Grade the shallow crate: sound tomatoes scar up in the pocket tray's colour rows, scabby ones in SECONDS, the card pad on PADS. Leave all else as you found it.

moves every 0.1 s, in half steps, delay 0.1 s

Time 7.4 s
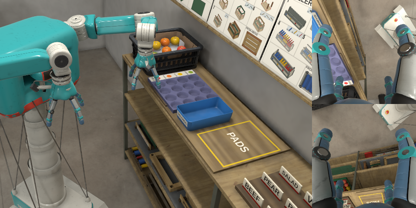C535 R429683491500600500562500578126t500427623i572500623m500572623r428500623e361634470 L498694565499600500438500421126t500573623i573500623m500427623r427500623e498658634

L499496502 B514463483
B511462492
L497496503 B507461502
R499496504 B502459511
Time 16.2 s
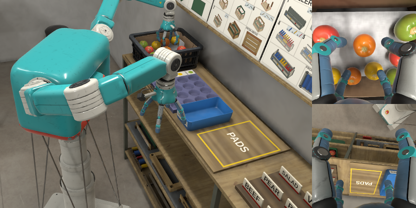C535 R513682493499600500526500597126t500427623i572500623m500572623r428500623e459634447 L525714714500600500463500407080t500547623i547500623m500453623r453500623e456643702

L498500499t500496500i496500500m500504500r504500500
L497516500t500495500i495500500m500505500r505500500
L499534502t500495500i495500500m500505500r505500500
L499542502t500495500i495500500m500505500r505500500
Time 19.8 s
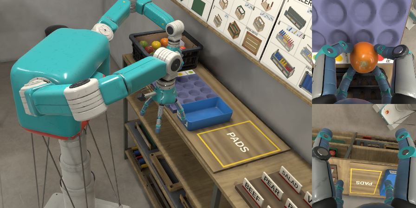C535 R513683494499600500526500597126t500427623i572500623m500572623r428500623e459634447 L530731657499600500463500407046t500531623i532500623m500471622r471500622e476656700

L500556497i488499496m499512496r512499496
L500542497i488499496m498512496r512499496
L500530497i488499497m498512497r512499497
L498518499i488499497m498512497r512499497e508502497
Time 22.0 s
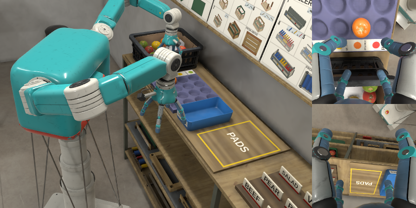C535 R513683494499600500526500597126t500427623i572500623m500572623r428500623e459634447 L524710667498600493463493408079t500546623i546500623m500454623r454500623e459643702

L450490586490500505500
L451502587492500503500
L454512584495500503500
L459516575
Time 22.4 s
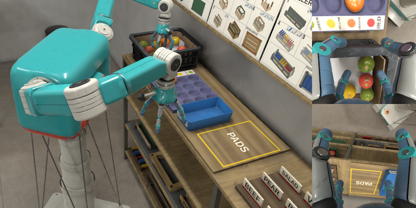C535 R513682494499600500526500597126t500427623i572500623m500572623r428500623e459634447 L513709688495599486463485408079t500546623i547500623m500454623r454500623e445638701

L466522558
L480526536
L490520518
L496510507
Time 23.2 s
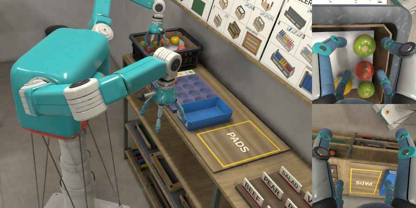C535 R513682494499600500526500597126t500427623i572500623m500572623r428500623e459634447 L508714697495599486463486408079t500546623i547500623m500454623r454500623e443637701

L498534493
L497542492t500495500i495500500m500505500r505500500
L497540495t500495500i495500500m500505500r505500500
L497532495t500495500i495500500m500505500r505500500
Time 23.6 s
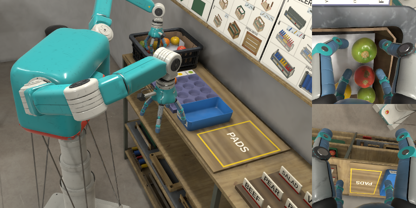C535 R513682494499600500526500597126t500427623i572500623m500572623r428500623e459634447 L508722696495599486463485408069t500541623i542500623m500458623r458500623e445638701

L497522495t500495500i495500500m500505500r505500500
L497510497t500495500i495500500m500505500r505500500
L497502500t500495500i495500500m500505500r505500500
Lt500495500i495500500m500505500r505500500
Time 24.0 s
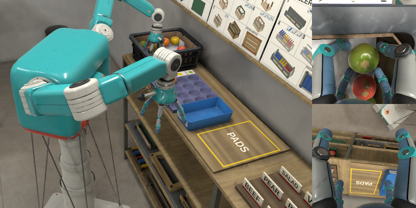C535 R513682494499600500526500597126t500427623i572500623m500572623r428500623e459634447 L507726695495599487463486408055t500534623i536500623m500465623r464500623e446639701

Lt500495500i495500500m500505500r505500500
Lt500495500i495500500m500505500r505500500
Lt500499500i495500500m500500499r505500500
Lt500497499i497500499m500504499r504500499
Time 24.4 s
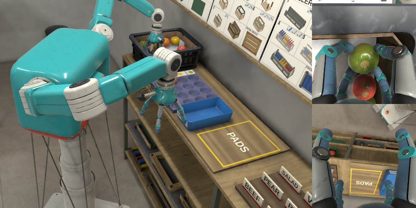C535 R513682494499600500526500597126t500427623i572500623m500572623r428500623e459634447 L507726695495599487463486408049t500531624i532500623m500467624r468500624e446639701

L500498500t500494498i492500497m500510497r509500497
Lt500490497i487500496m500515496r514500495
Lt500490497i487500496
L499486502500498500500
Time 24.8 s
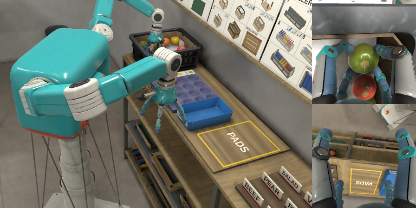C535 R513682494499600500526500597126t500427623i572500623m500572623r428500623e459634447 L507726695495599487463486408047t500529623i531500623m500469623r470500623e446639701

L499464504500490500500
L504440501502480501500
L514424496503472500500e481494497
L526422488503466500500
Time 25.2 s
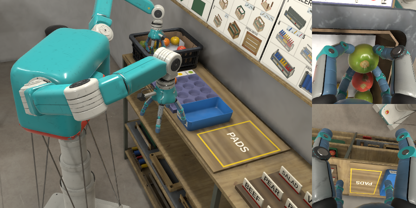C535 R513682494499600500526500597126t500427623i572500623m500572623r428500623e459634447 L508718695496599487473486405045t500529623i530500623m500469623r470500623e443637700

L539430476503462500500
L550444466503462500500
L555458460502462501500
L558472457502462501500
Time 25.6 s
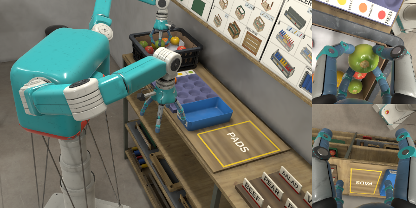C535 R513682493500600500526500597126t500427623i572500623m500572623r428500623e459634447 L518704689500599488500488401045t500529623i530500623m500469623r470500623e448638701

L558480457503462500500
L558488457501462498500
L558496457501462498500
L558506460501462498500
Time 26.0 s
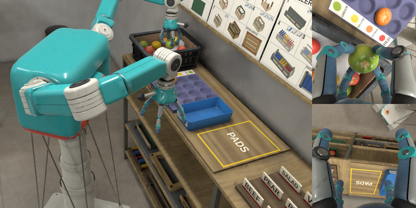C535 R513683493500600500526500597126t500427623i572500623m500572623r428500623e459634447 L531701680503599490528489405045t500529623i530500623m500469623r470500623e461644702

L558516463500462497500
L557526467500462497500
L553536472498462499500
L548546478498462499500
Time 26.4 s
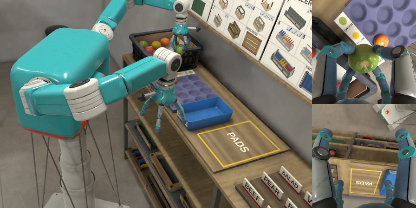C535 R513682493500600500526500597126t500427623i572500623m500572623r428500623e459634447 L544706672506599491554489417045t500529623i530500623m500469623r470500623e474652700

L544554483500462497500
L540562487500464497500
L535568493497464497500
L531570498497464497500
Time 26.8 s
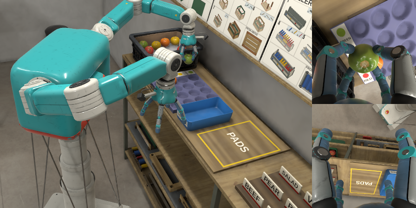C535 R513683493500600500526500597126t500427623i572500623m500572623r428500623e459634447 L554719669509599492575488435045t500529623i530500623m500469623r470500623e482660698

L527570499500466497500
L523564501500470497500
L518554500497476497500
L514540499497482497500
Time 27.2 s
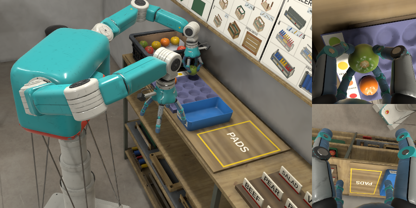C535 R513683493499600500526500597126t500427623i572500623m500572623r428500623e459634447 L560736669513599494589486457045t500529623i530500623m500469623r470500623e487667696

L510530501498488499500
L504516501500494500500
L500506500
hold
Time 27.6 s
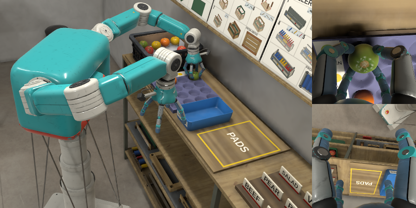C535 R513682494499600500526500597126t500427623i572500623m500572623r428500623e459634447 L562740669513599494592486462045t500529623i530500623m500469623r470500623e488669695

hold
hold
L500496500t500496498i493500498m500506498r506500498
L500494500t500501500i500500501m500501500r500500501
Lt500502500i502500500m500499500r499500500
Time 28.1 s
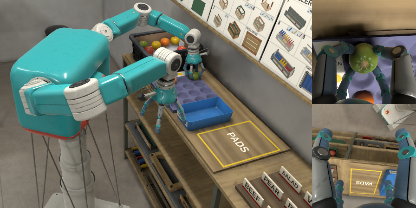C535 R513683494499600500526500597126t500427623i572500623m500572623r428500623e459634447 L562740669513599494591486462048t500530623i531500623m500468623r469500623e489669695

L497490500t500502500i503500500m500498500r497500500
L490474499t500503500i504500500m500497500r496500500
L483454498t500508500i507500500m500492500r492500500
L473432501t500515500i513500500m500486500r487500500
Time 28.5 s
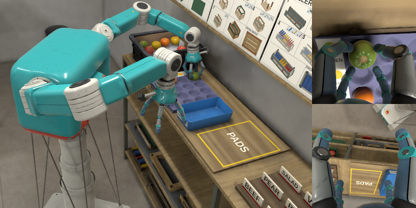C535 R513683494499600500526500597126t500427623i572500623m500572623r428500623e459634447 L560736669513599494591485462055t500534623i535500623m500465623r465500623e487667696

L463416503m500489500
L454410511502500501500m500493500r492500500
L445412521503500505500
L437420533503500508500
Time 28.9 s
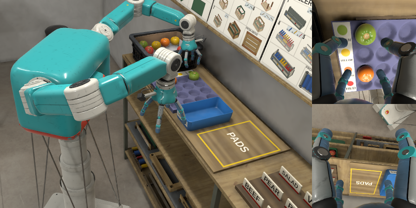C535 R513683493499600500526500597126t500427623i572500623m500572623r428500623e459634447 L549715672511599496592488462078t500546623i546500623m500454623r454500623e477656700

L430434545504500511500m500499500
L425452560504500514500
L423470568504500514500
L423486574505500512500e436466503
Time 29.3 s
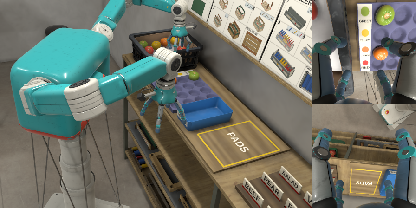C535 R513683494499600500526500597126t500427623i572500623m500572623r428500623e459634447 L535707683504600498592496462079t500547623i546500623m500454623r454500623e463646702

L426496576507500514500e442472500
L429500579505500515500
L428504581505500515500
L428504581505500512500
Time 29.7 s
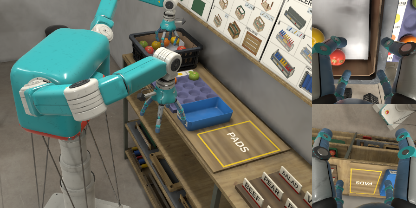C535 R513682494499600500526500597126t500427623i572500623m500572623r428500623e459634447 L519707700493600503592507462079t500547623i546500623m500454623r454500623e451639701

L428506581505500512500
L429508579505500512500
L431510578505500512500
L436514571505500512500
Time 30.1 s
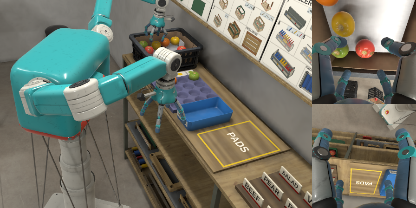C535 R513682494499600500526500597126t500427623i572500623m500572623r428500623e459634447 L503709718484599506591517463079t500547623i546500623m500454623r454500623e444635699

L442518561503500508500e484498500
L459524544502500504500
L475524526502500501500
L488516511
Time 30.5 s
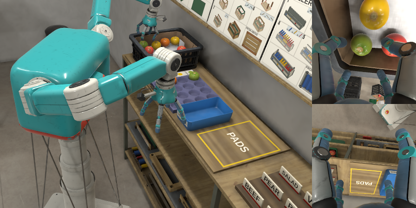C535 R513682494500600500526500597126t500427623i572500623m500572623r428500623e459634447 L494714728480598508590521463079t500547623i546500623m500454623r454500623e442635699

hold
hold
hold
L497516503t500495500i495500500m500505500r505500500
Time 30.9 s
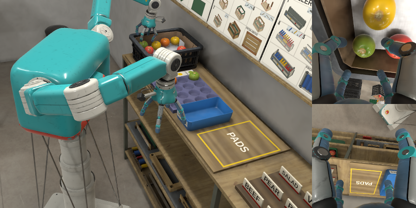C535 R513682494499600500526500597126t500427623i572500623m500572623r428500623e459634447 L493715728480598508590522463079t500547623i546500623m500454623r454500623e442635699

L495536503
L493544505t500495500i495500500m500505500r505500500
L493540505t500495500i495500500m500505500r505500500
L493532505t500495500i495500500m500505500r505500500
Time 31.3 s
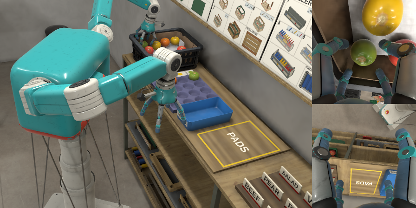C535 R513682494499600500526500597126t500427623i572500623m500572623r428500623e459634447 L492723729480598508590522463068t500541623i541500623m500459623r459500623e445636700

L495522503t500495500i495500500m500505500r505500500
L499510502t500495500i495500500m500505500r505500500
Lt500495500i495500500m500505500r505500500
Lt500495500i495500500m500505500r505500500
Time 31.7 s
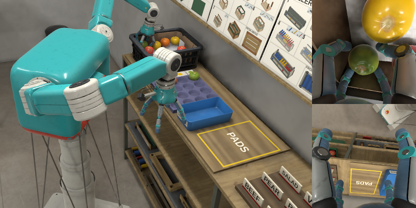C535 R513682493499600500526500597126t500427623i572500623m500572623r428500623e459634447 L492727729480598508590522463054t500533623i535500623m500465623r465500623e446637700

Lt500495500i495500500m500505500r505500500
Lt500495500i495500500m500501500r500500499
Lt500498500i498500500
Lt500497499i495500498m500507498r507500498
Lt500494498i490500497m500513496r514500497
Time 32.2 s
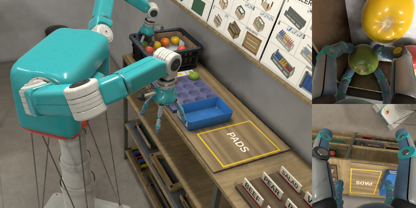C535 R513682494499600500526500597126t500427623i572500623m500572623r428500623e459634447 L492727729480598508590522463050t500530623i532500623m500466623r466500623e446637700

L498496499t500491497i486500496m500516495r517500496
L503478497500504500500i487500496r515500496
L510454495500510500500m500514496
L522434484498516499500
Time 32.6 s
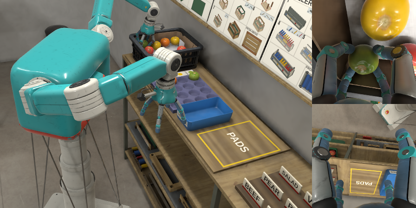C535 R513682494499600500526500597126t500427623i572500623m500572623r428500623e459634447 L493722729480598509589522460047t500529623i530500623m500468623r468500623e444636700

L533426471497522497500
L548430454497526497500
L557440440496528499500e509510505
L564456431496530499500
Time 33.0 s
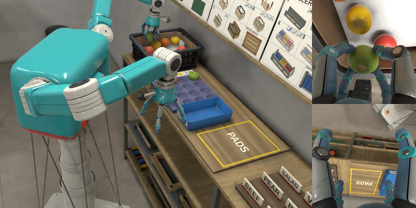C535 R513683493499600500526500597126t500427623i572500623m500572623r428500623e459634447 L505707717484598510579519441047t500529623i530500623m500468623r468500623e444635699

L567468428497532497500
L567478423497534497500
L569484420497536497500
L569488420498536499500
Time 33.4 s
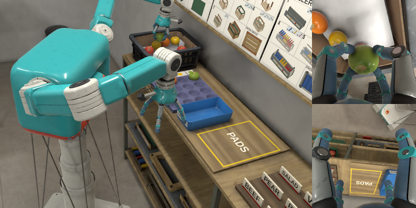C535 R513682493500600500526500597126t500427623i572500623m500572623r428500623e459634447 L518703703488599511563516424047t500529623i530500623m500468623r468500623e453640701

L569490422500536497500
L568490421498536496500
L568488421500536497500
L568488421500536497500
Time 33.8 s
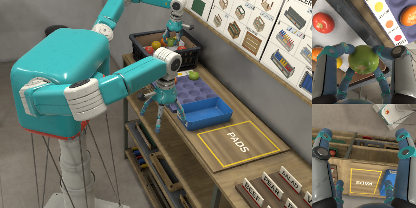C535 R513682494500600500526500597126t500427623i572500623m500572623r428500623e459634447 L536701683493599514537515408046t500529623i530500623m500468623r468500623e469649701

L568490421498536499500
L569494420500538500500e584534467
L569500422501536498500e583528458
L568514424503536497500e579532454
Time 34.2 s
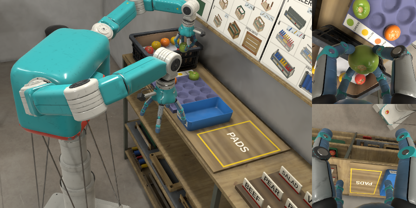C535 R513683493500600500526500597126t500427623i572500623m500572623r428500623e459634447 L549701668497599515514515402046t500529623i530500623m500468623r468500623e488657694

L564532431501536498500
L558552442501534498500
L549570455503532497500
L536584470504530498500
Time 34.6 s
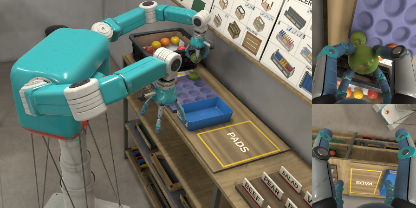C535 R514683493499600500526500597126t500427623i572500623m500572623r428500623e459634447 L563712655502599517489517402046t500529623i530500623m500468623r468500623e500665685

L524590484503528500500
L514584493501524498500
L508574499501522498500
L506562502501518498500t500492497i488499496m499513496r513499496
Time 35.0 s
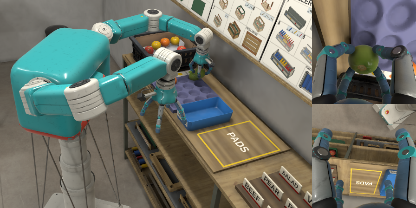C535 R513683494499600500526500597126t500427623i572500623m500572623r428500623e459634447 L567733653506598518469519407046t500529623i530500623m500468623r468500623e503673682

L503550503501512498500i489499496m499513496r513499496
L500536503500508500500i489499496m499513496r513499496
L500524503500506500500i489499496m499514496r513499496
L499512502i489499496m498514496r514499496
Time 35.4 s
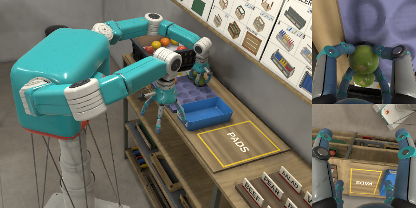C535 R513683493499600500526500597126t500427623i572500623m500572623r428500623e459634447 L568741654507598518463519409046t500528622i530500622m500468623r468500623e503677682

L498502499i489499497m498514496r514499496
Li489499497m498514496r513499496
Li489499497m498514496r513499496
Li489499496m498513496r513499496
Li488499496m498513496r513499496
Li488499496m498513496r513499496
L499494502i489499497m498513496r514499496
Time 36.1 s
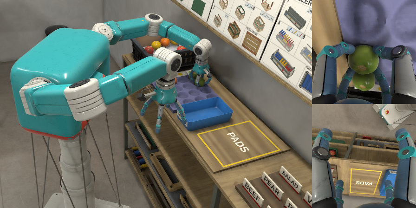C535 R513683493499600500526500597126t500427623i572500623m500572623r428500623e459634447 L568741653507598518463519409046t500528622i530500622m500468623r468500623e503678681

Li489499497m498513496r514499496
Li489499497m498514496r514499496
Li489499497m498514496r514499496
Li489499497m498514496r514499496
Lt500496499i494499499m499507499r507499499
L497496500t500501500i499500500m500500501r501500500
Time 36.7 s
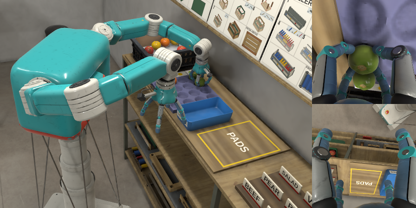C535 R513683493499600500526500597126t500427623i572500623m500572623r428500623e459634447 L568741653507598518463519409046t500529622i530500623m500468623r468500623e503677682

L497494500t500502500i501500500m500499500r499500500
L498494499t500503500i503500500m500498500r498500500
L498482499t500503500i504500500m500497499r497500500
L497462497t500508500i508500500m500492500r492500500
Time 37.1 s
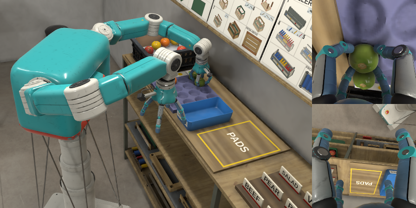C535 R513683493499600500526500597126t500427623i572500623m500572623r428500623e459634447 L568739653507598518463519409054t500533623i534500623m500465623r465500623e503677682

L492440501t500514500i513500500m500487500r487500500
L484420507499500502500i512500500m500490500r490500500
L473412519496500505500t500508500
L457414534493500505500
